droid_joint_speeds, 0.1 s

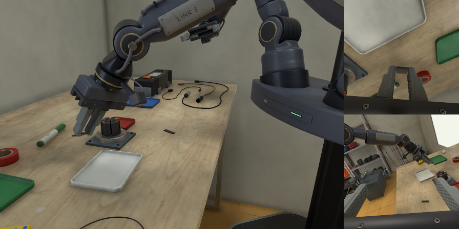R joints 77 14 15 121 56 90 47, 325 -310 281, 57 82 -7, 77 -56 -30, 110. L joints -20 70 -22 53 13 33 -58, 735 40 94, 47 -20 -86, 80 52 31, 19. Torso joints 538. Camera 712 614 319, -28 -90 -33, -95 30 1

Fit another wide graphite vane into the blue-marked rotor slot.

[0.00, -0.01, 0.00, 0.00, 0.00, 0.00, 0.00, 0.00, -0.12, -0.11, 0.04, 0.19, -0.24, -0.14, -0.43, 0.88, -0.002]
